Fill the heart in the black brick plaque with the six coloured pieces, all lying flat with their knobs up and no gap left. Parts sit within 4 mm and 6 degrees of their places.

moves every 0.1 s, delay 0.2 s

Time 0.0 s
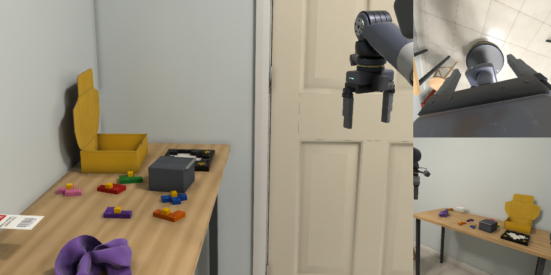C515 R595580582500600500589500546110e616544503

hold
B502499502
B507496507
B513493514
B520489522
R500500501 B527486529
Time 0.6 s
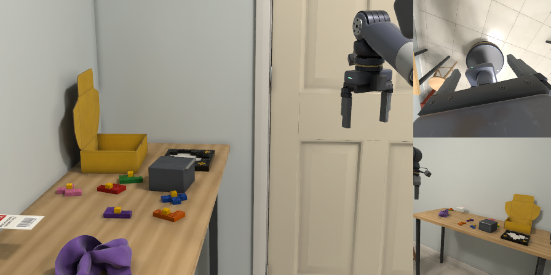C515 R593580584500600500588500548110e616544506

B533483535
B539480541
B544477546
B549475552
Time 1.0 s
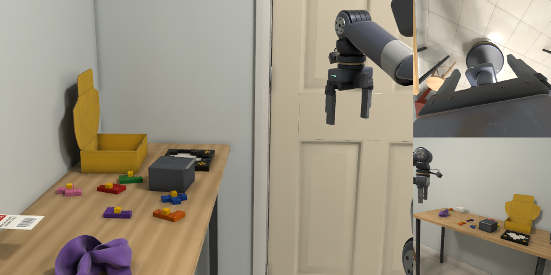C515 R583580596500600500582500557110e613544521

B553474557
B556472560
B559471563
B562470566
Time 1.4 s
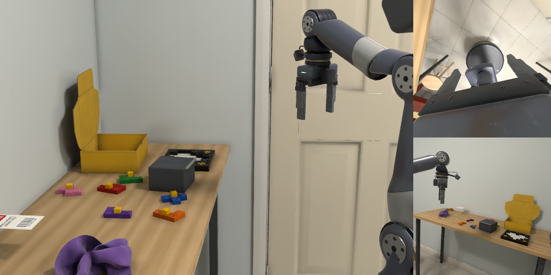C515 R564580613500600500572500570110e606544544

B564469567
B564469567
B564469567
B564469567
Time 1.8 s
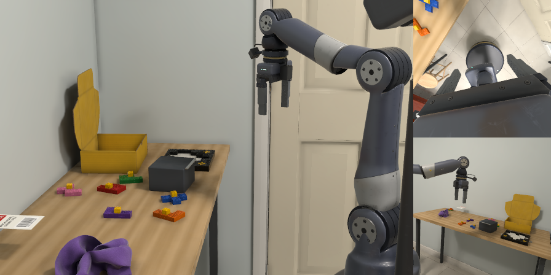C515 R537580629500600500556500583110e593544570

B562470566
B559471563
B556472560
B552474555
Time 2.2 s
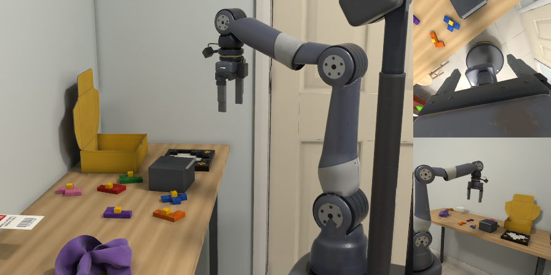C515 R508580639500600500539500592110e575544592

B549476552
B544478547
B538480541
B531483534
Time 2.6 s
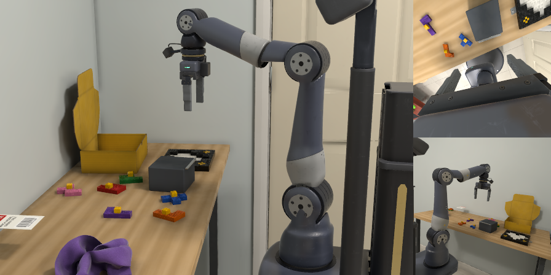C515 R484580643501600500524500597110e557544607

B525487527
B519490521
B513493514
B507496507
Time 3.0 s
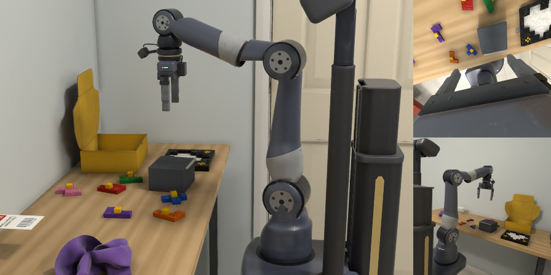C515 R471580643501600500515500599110e547544614

hold
hold
hold
hold
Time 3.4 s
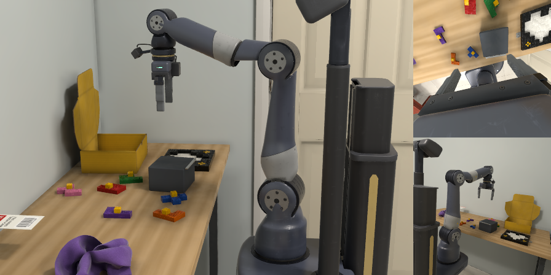C515 R469580643500600500514500599110e545544615

R500502499500499500489
R500505496500497500477
R501513488500492500500
R501522480500487500475
R501533470500481500500
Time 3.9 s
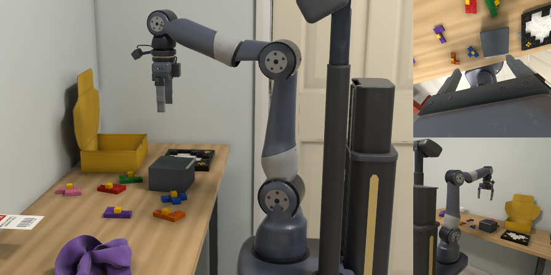C515 R469582641500600500510500599097e547544614

R501540464500476500481
R501544460499474500500
R500546458499473501486
R500548457499472501500
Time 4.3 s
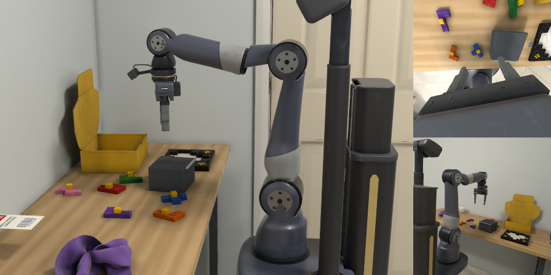C515 R470597628501600501480499598064e552544613

R501547458500472500487
R501546459500473500500
R501543461499475500496
R500536468499479500500
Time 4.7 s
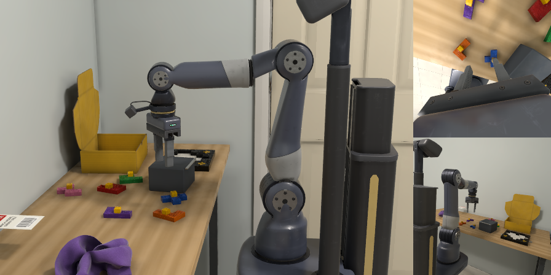C515 R470618609500600501441499581042e552544614

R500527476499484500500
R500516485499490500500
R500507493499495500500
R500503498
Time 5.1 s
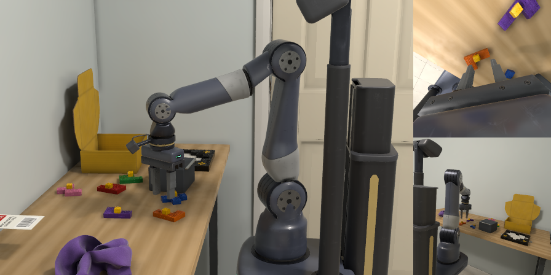C515 R470633596501600500420500561040e546544613

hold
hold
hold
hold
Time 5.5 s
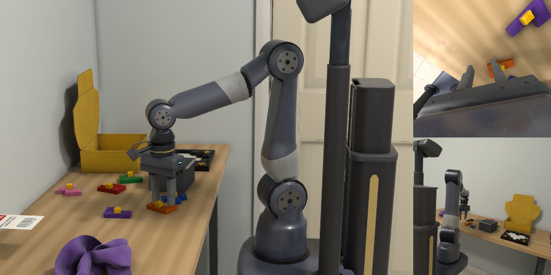C515 R470634595501600500419501559040e546544613

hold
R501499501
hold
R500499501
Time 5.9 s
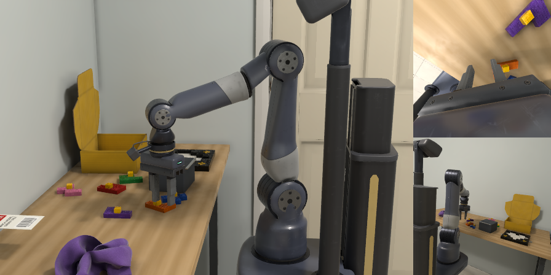C515 R470634595501600500419501559040e546544613

hold
hold
R501496501
R501492501
R500494501
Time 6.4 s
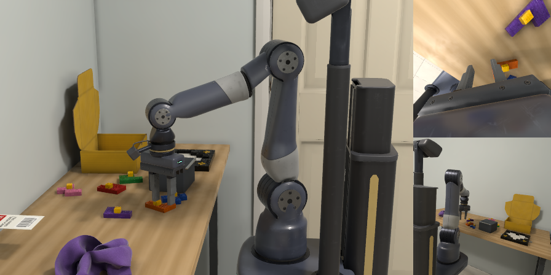C515 R470633595501600500419501559040e546544613

R498498504
R495501513500502500500
R492503523500503501500
R490504530500503501500
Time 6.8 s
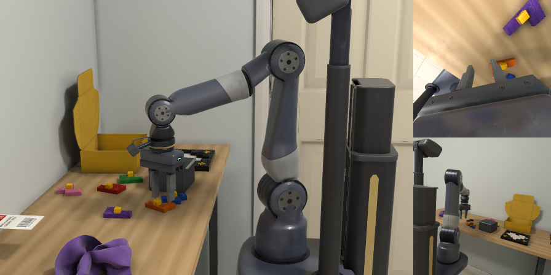C515 R469632598501600500420501560040e546544613

R489505532500504500500
R491504524
R495502514501501500500
R499500506
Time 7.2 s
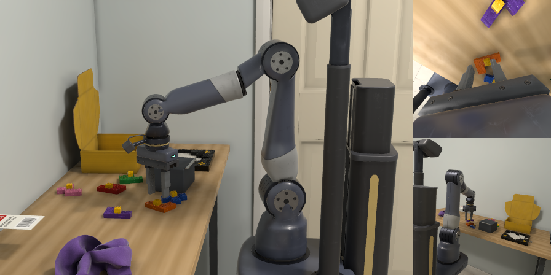C515 R465634610500600499423501563040e543544613

hold
hold
hold
hold
R500504500
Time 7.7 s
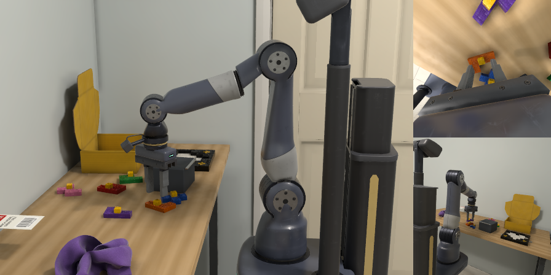C515 R465634611500600500423500564040e543544613

R500508500500500500490
R500512500
R500513500500501501488
R500511500
R500507500
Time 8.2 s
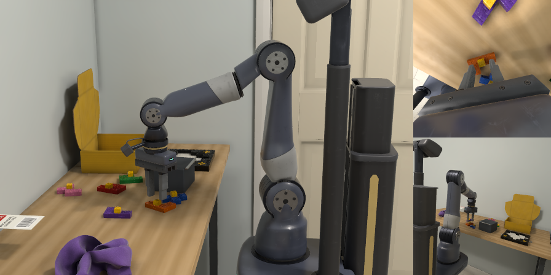C515 R464638611500600500423500564027e541544613

R500503500
hold
hold
R501500500500500500473
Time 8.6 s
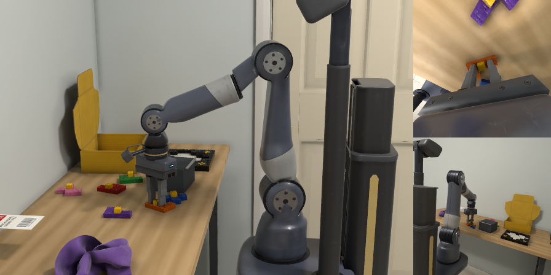C515 R464640611500600500423499564027e540544613

hold
hold
hold
hold
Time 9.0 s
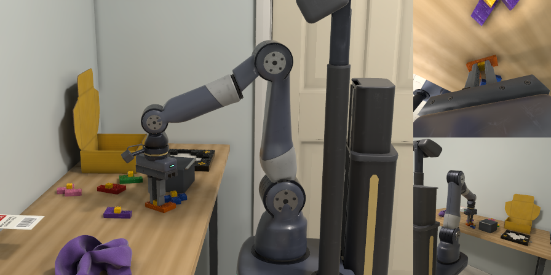C515 R465640611500600500423499564015e540544613

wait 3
R500496501
R500490501
R500476502
R501462505499503500500
R502450515499511500500
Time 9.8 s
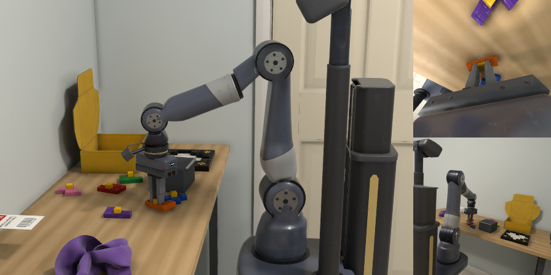C515 R465637611500600500423500564015e542544613

R503446527500519499500
R504453540500528499500
R504464549500536500500
R504480554501539500500
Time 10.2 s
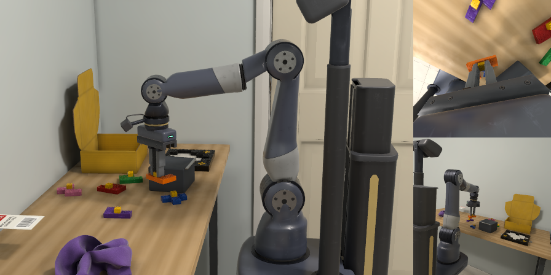C515 R465616619500600499438500579015e549543614

R504492555501539499500
R504499555501539499500
R504501554501539500500
R504501555501540500500
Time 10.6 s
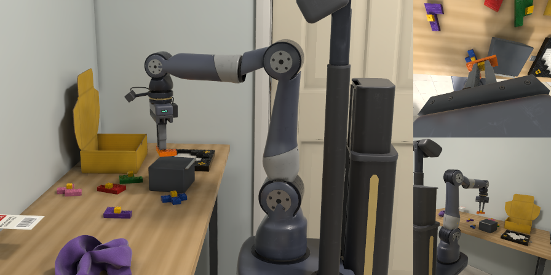C515 R467608642500600499491501600015e546544615

R504501556500540500500
R504502555500540500500
R504502555500540500500
R504501555501540500500
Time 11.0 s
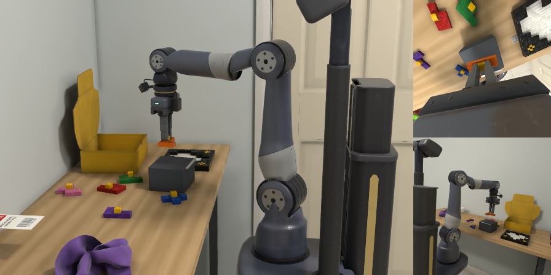C515 R469608665500600499548501588015e539544621

R504503554501539499500
R504511554501539499500
R504520554500539500500
R504531550500537501500
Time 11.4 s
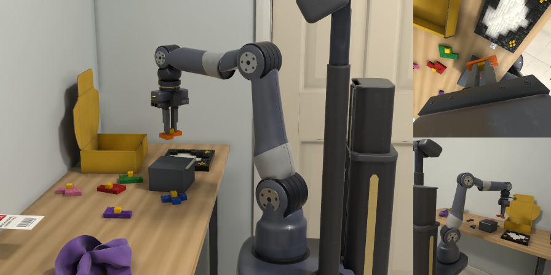C515 R471609689500600500589500545015e530547632

R504539544501532500500
R503539531501522500500
R501533517501513500500
R500521506
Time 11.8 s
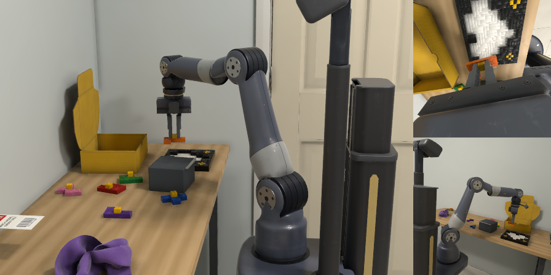C515 R473623709501600500600499495015e524553645

R500511502500501500500
hold
R501501499
hold
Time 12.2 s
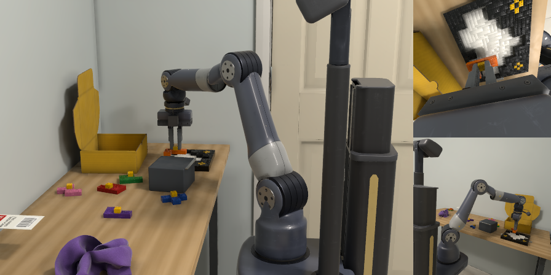C515 R473632712500600500599500487015e523554647

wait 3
R500499499
hold
R500499499
hold
hold
R501500499
R501502498500501500500
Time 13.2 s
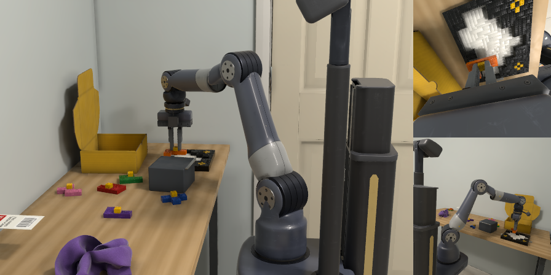C515 R473632712500600500599500488015e523554647

R501503498
R501503498
R501503498
R501504499
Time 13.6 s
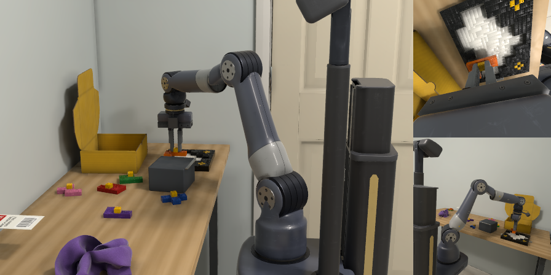C515 R473633711501600500599499487015e523554647

R501505500
R501505500
R500505500
R500505500
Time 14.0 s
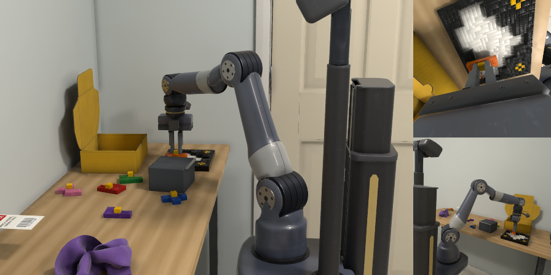C515 R473635711500600500599499487015e523554647

R500505500
R500504499
R500505499
R500505500
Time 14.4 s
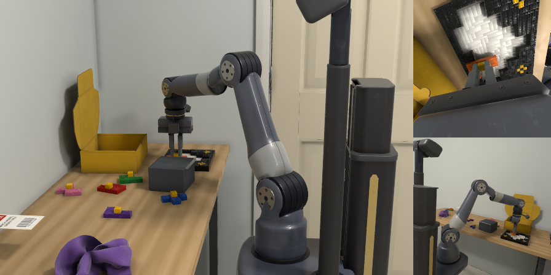C515 R473637711500600500599500487015e522554647

R500504500
hold
hold
R500500500500500500510
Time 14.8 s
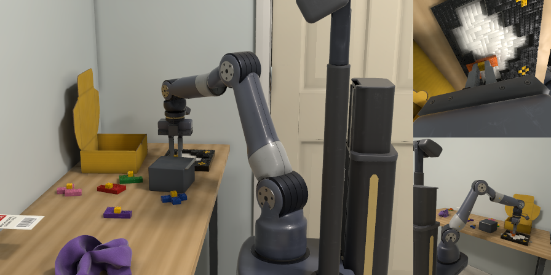C515 R473639711501600500599499487015e522554648

R500500500500500500509
hold
hold
hold
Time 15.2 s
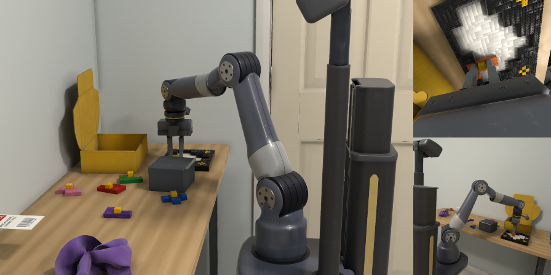C515 R473639711501600500599499487024e522555648

hold
R500496499500500500516
R500491499
R500478498
R501465495
R501454486500498501500
R501451474500496500500
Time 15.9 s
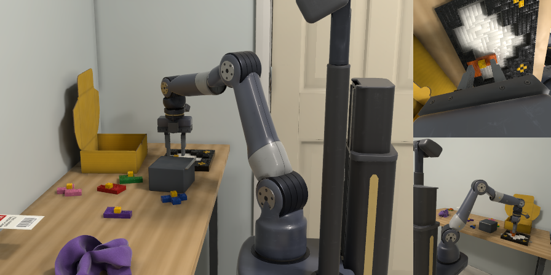C515 R473632711501600500599499487040e523553645

R501457459500494500500
R501470448500493500500
R502483443500492500500
R502493442499492500500
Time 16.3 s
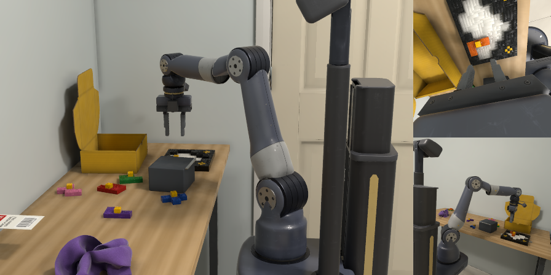C515 R473614697500600500600500494040e531547633

R502499442499492500500
R501500441499492500500
R501500442499492500500
R501500442500492500500
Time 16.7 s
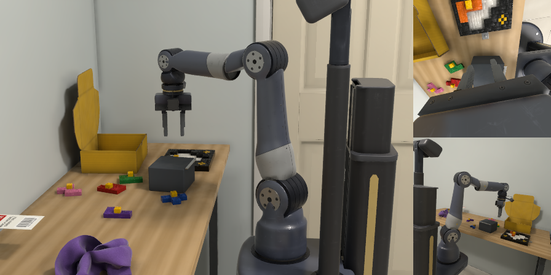C515 R473611672500600501600500506040e541544619

R501500441500491500500
R501501441499491500500
R501505445499492500500
R501511452499494500500
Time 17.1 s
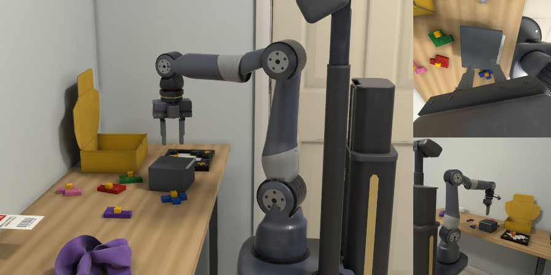C515 R474611646500600501598500519040e552544612

R501524466499496500500
R500536479499497500500
R499541491
R499539497
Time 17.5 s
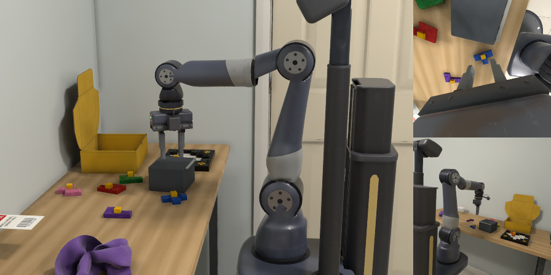C515 R474618628500600501596500527040e555544613

R500527500
R500514500
hold
R500501500
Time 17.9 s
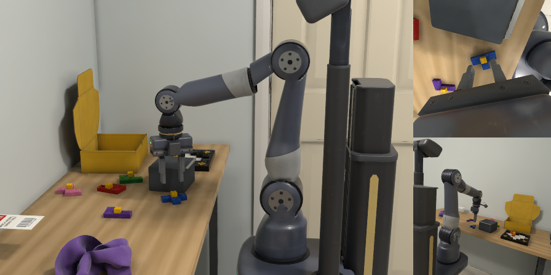C515 R474632627500600500596500528040e551544613

hold
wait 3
R500500501
R500500502
hold
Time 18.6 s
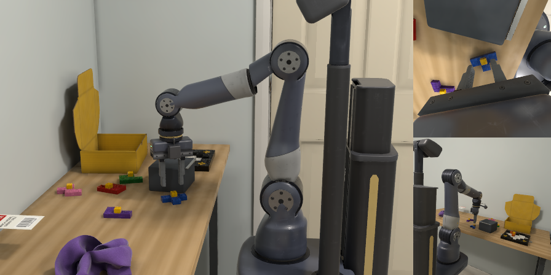C515 R474633627500600500596500528040e551544613

hold
hold
R502504500
R503509499500500500490
R503513499
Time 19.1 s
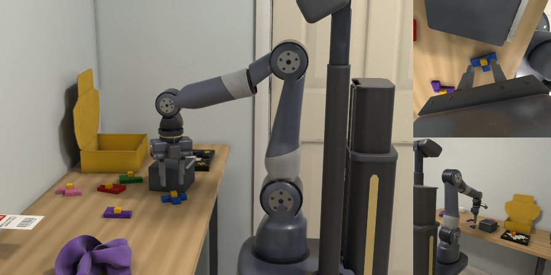C515 R474633627500600500596500528040e551544613

R502515500500500500493
R501513500
R500508500
hold
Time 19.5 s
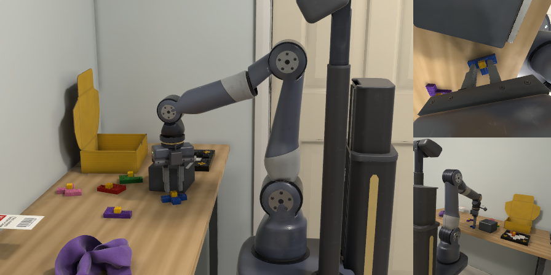C515 R475639627500600500596500528027e549543614

hold
R500500500500500500473
hold
hold
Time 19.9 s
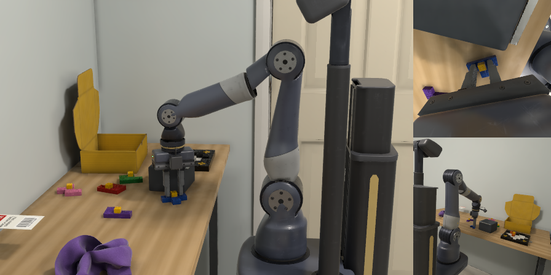C515 R475640627500600500596500528022e549543614

hold
hold
hold
R501493501
R502484501
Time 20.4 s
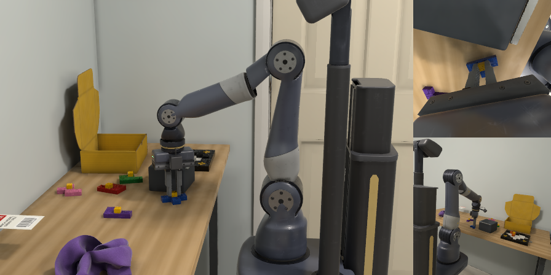C515 R475640627500600500596500528015e549543614

R506472500
R511462500
R519455504
R524454509500499500500
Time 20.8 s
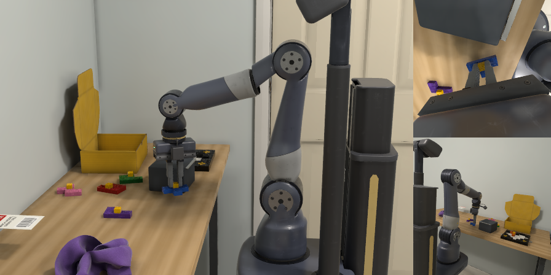C515 R478629627500600500596500528015e556544612

R524461517
R522469527
R517477539500499499500
R512483549500497499500
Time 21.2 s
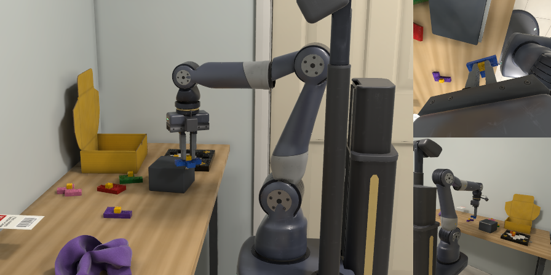C515 R488612634499600500596501528015e567546608

R507491557500494499500
R503497561501492500500
R500503560501488500500
R497509560501484500500
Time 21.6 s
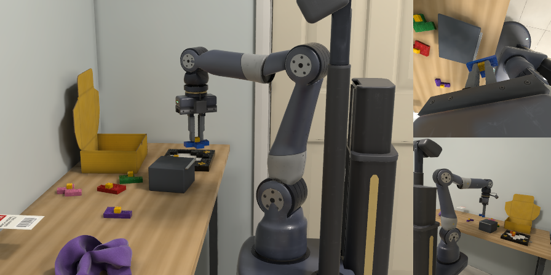C515 R491607656500600499593501536015e559544606

R493515559501478500500
R491519558501474499500
R490521557501471500500
R489522557501469500500
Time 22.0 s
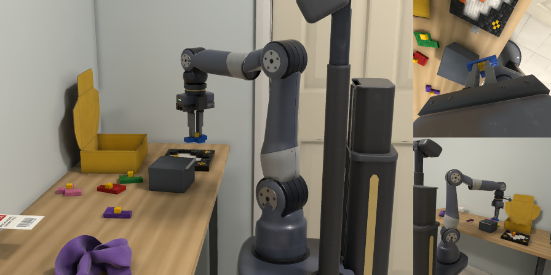C515 R489612681500600499578501562015e544544619

R489521556501470500500
R490520557501471500500
R490518557501474500500
R491518556501477500500
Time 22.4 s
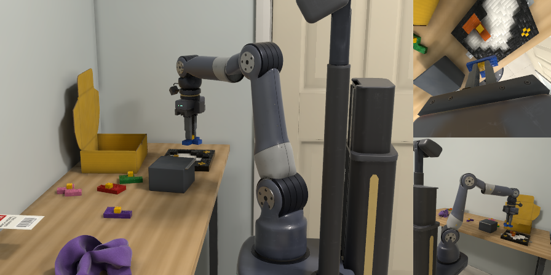C515 R485620705500600499544501590015e532548637

R493519547501481500500
R495519537501486501500
R496517523501492501500
R498514511501497500500
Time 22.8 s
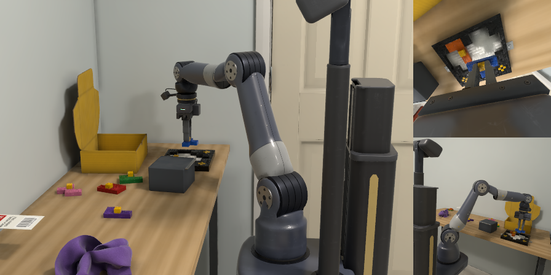C515 R482628725500600499516501599015e525556654

R500508503
R500503500500499500500
hold
hold
